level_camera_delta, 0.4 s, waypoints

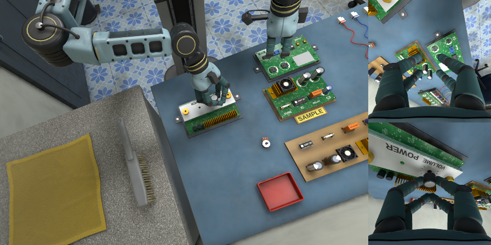R 20 592 277, 36 87 -35, 70 0 71, 15, tips 19 -15 130, 19 16 131, -19 5 126, -19 -4 126. L 187 503 385, 13 99 -3, 18 0 98, 28, tips 19 22 131, 19 -22 131, -19 -22 131, -19 22 131. Base. Camera 660, -14 93 33, 99 14 0

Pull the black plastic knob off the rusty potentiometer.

R499461501499500500485t500533480i500452459m500466470r500534470 L500500500500500500501t500500499i500500500m500500500r500500500 B500500500
